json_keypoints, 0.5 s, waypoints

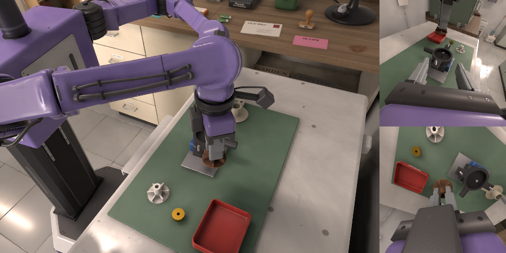R 603 -107 139, 0 0 -100, -52 85 0, 16. L 537 80 116, 23 -91 -34, -97 -24 0, 64. Camera 704 -459 582, -28 64 -71, 94 35 -5
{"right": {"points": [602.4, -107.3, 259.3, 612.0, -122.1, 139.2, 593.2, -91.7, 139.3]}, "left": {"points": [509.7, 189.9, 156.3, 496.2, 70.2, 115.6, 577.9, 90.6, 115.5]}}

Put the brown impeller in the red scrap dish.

{"right": {"points": [648.9, -208.3, 227.8, 656.7, -214.6, 107.8, 640.9, -202.4, 107.8]}, "left": {"points": [508.3, 196.4, 157.5, 494.0, 76.8, 116.7, 575.8, 96.7, 116.5]}}
